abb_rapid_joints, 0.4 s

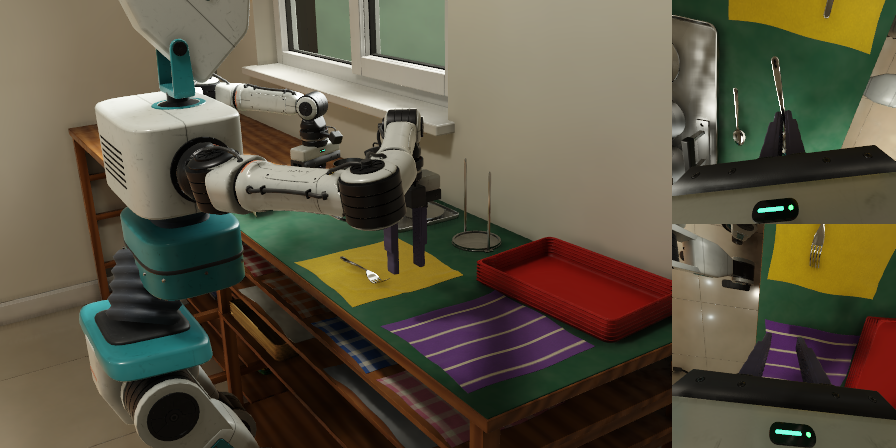R joints 102 69 -94 122 -83 94 -38, 374 -300 123, 0 0 -100, 100 1 0, 46. L joints 93 48 -96 103 91 -86 -16, 460 224 63, 1 -1 -100, -94 -33 0, 6. Torso joints 309. Base. Camera -341 -1401 702, 43 83 -35, 88 -48 -5
T_ROB_R: MoveAbsJ [102.0,69.3,-94.0,121.5,-82.7,93.9,-38.2], vmax, fine, tool0;
T_ROB_R: g_MoveTo 46.0;
T_ROB_L: MoveAbsJ [92.7,48.2,-95.6,103.5,90.8,-85.6,-15.6], vmax, fine, tool0;
T_ROB_L: g_MoveTo 5.9;
Set_torso [308.8];
Set_base [0.0,0.0,0.0];

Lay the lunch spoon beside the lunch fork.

T_ROB_R: MoveAbsJ [102.6,69.2,-93.6,121.3,-82.0,94.6,-38.3], vmax, fine, tool0;
T_ROB_L: MoveAbsJ [95.9,38.3,-95.7,102.5,94.3,-86.9,-11.7], vmax, fine, tool0;
T_ROB_L: g_MoveTo 4.9;
Set_torso [303.1];
